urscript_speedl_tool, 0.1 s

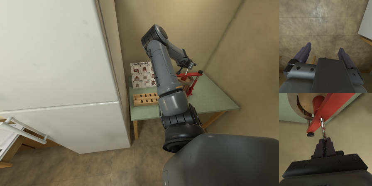R 443 440 750, 60 55 59, -70 0 71, 12. L -202 759 -224, 0 100 0, 8 0 100, 94. Base. Head -85 46. Camera 1532, 0 72 69, 100 0 0

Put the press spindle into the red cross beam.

speedl(in_tool([0.000, 0.002, 0.001, 0.57, 0.00, 0.37]), a=5) # right
rq_move(255) # right
speedl(in_tool([0.000, 0.000, 0.000, 0.00, 0.00, 0.00]), a=5) # left
rq_move(0) # left
set_base([0.000, 0.000, 0.00])
set_head([0.00, 0.00])
